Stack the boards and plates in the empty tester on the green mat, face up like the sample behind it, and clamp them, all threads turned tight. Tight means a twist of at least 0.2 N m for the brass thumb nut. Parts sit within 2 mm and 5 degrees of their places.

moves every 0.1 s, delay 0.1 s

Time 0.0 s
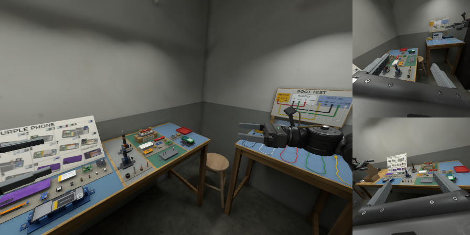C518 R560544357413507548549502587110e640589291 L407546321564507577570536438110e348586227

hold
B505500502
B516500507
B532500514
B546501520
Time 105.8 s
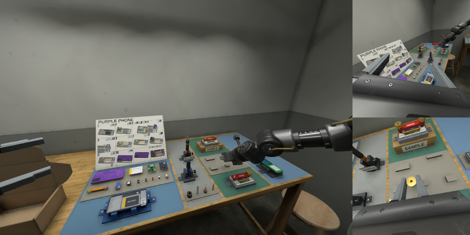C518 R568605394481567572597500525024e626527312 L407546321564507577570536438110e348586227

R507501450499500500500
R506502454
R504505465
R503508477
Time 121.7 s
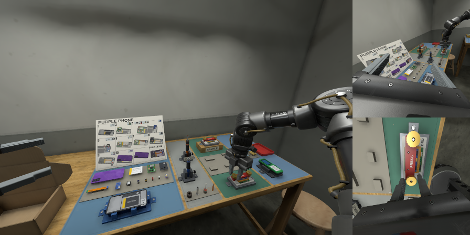C518 R572613368500600500559500419032e607516324 L407546321564507577570536438110e348586227

R500499500500436500500
R500500500500437500500
R500500499500436500500
R500500499500436500500
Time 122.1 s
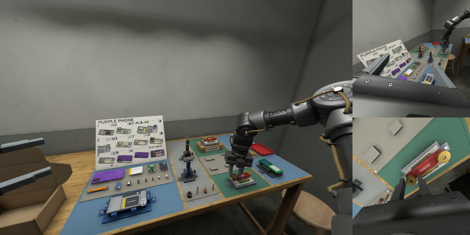C518 R572613368500600500599500490032e604512323 L407546321564507577570536438110e348586227

R500500500500436500500e494493499
R500500500500436500500
R500500500500437500500
R500499500500437500500e493493499
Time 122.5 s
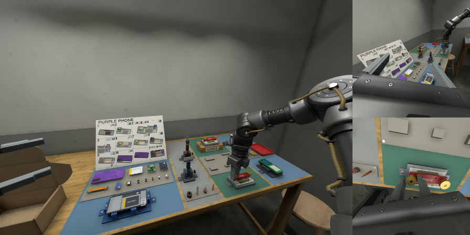C518 R572613368500600500574500567032e601509323 L407546321564507577570536438110e348586227

R500499500500437500500e500499499
R500500500500437500500
R500500500500437500500e503503500
R500500500500436500500
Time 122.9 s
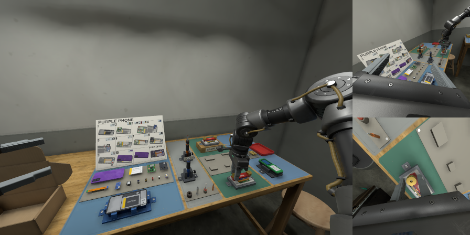C518 R572613368500600500500500600032e600508323 L407546321564507577570536438110e348586227

R500500500500437500500
R500500500500444500487
R500500500500483500500
R500500500500526500500e507506501
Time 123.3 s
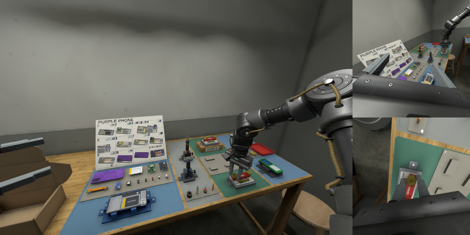C518 R572612368500600500431500572025e598506323 L407546321564507577570536438110e348586227

R500500500500556500500
R500500500500563501500
R500500500500564501493
R500500500500564500500
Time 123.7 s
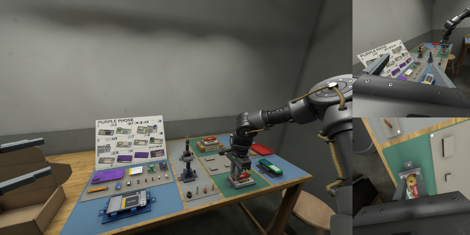C518 R572613368500600500490500600024e601509323 L407546321564507577570536438110e348586227

R500500500500564500500
R500500500500564500500
R500500500500564500500
R500500500500564500500e509511501
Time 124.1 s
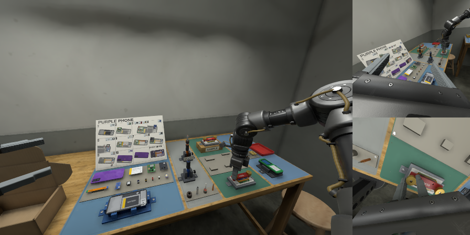C518 R572613368500600500568500574024e604512323 L407546321564507577570536438110e348586227

R500500500500563500500
R500500500500563500500
R500500500500564500500
R500500500500564500500
